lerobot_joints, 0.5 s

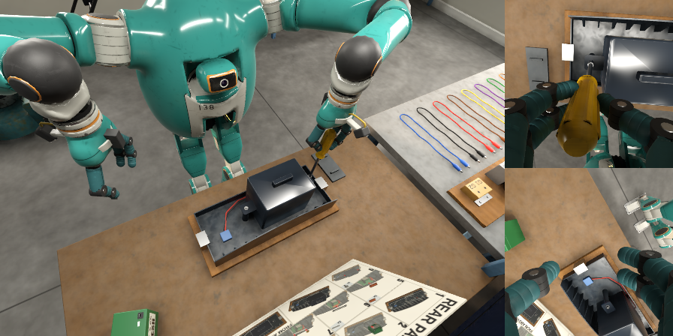R joints 113 91 -84 115 115 -95 -101, 367 -306 308, 0 0 -100, -86 50 0, 55, tips 0 -37 146, 12 35 147, -12 35 147. L joints 101 56 -70 97 -78 99 -25, 456 145 266, 1 5 -100, 1 -100 -5, 14, tips 0 14 143, 12 -17 145, -12 -16 145. Torso joints 485. Base. Camera 706 -221 742, -47 30 -83, 47 88 6
{"right_j1.pos": 112.5, "right_j2.pos": 90.8, "right_j3.pos": -83.6, "right_j4.pos": 115.1, "right_j5.pos": 115.2, "right_j6.pos": -95.0, "right_j7.pos": -101.5, "right_grip.pos": 44, "right_thumb_x.pos": 0.0, "right_thumb_y.pos": -36.9, "right_thumb_z.pos": 145.6, "right_index_x.pos": 11.5, "right_index_y.pos": 35.1, "right_index_z.pos": 146.8, "right_middle_x.pos": -11.5, "right_middle_y.pos": 35.1, "right_middle_z.pos": 146.8, "left_j1.pos": 101.0, "left_j2.pos": 55.7, "left_j3.pos": -69.9, "left_j4.pos": 97.3, "left_j5.pos": -77.7, "left_j6.pos": 98.7, "left_j7.pos": -24.9, "left_grip.pos": 11, "left_thumb_x.pos": 0.0, "left_thumb_y.pos": 14.4, "left_thumb_z.pos": 142.9, "left_index_x.pos": 11.5, "left_index_y.pos": -17.2, "left_index_z.pos": 145.3, "left_middle_x.pos": -11.5, "left_middle_y.pos": -15.7, "left_middle_z.pos": 144.8, "t1.pos": 485.4, "forward.pos": 0.0, "left.pos": 0.0, "turn_left.pos": 0.0}

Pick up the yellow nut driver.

{"right_j1.pos": 112.6, "right_j2.pos": 90.8, "right_j3.pos": -83.6, "right_j4.pos": 115.0, "right_j5.pos": 115.2, "right_j6.pos": -95.0, "right_j7.pos": -101.5, "right_grip.pos": 44, "right_thumb_x.pos": 0.0, "right_thumb_y.pos": -36.8, "right_thumb_z.pos": 145.7, "right_index_x.pos": 11.5, "right_index_y.pos": 35.5, "right_index_z.pos": 146.8, "right_middle_x.pos": -11.5, "right_middle_y.pos": 35.5, "right_middle_z.pos": 146.8, "left_j1.pos": 104.3, "left_j2.pos": 55.1, "left_j3.pos": -75.5, "left_j4.pos": 92.5, "left_j5.pos": -73.0, "left_j6.pos": 97.2, "left_j7.pos": 38.1, "left_grip.pos": 0, "left_thumb_x.pos": 0.0, "left_thumb_y.pos": -16.9, "left_thumb_z.pos": 124.0, "left_index_x.pos": 11.5, "left_index_y.pos": 13.8, "left_index_z.pos": 128.3, "left_middle_x.pos": -11.5, "left_middle_y.pos": 10.2, "left_middle_z.pos": 131.8, "t1.pos": 485.4, "forward.pos": 0.0, "left.pos": 0.0, "turn_left.pos": 0.0}
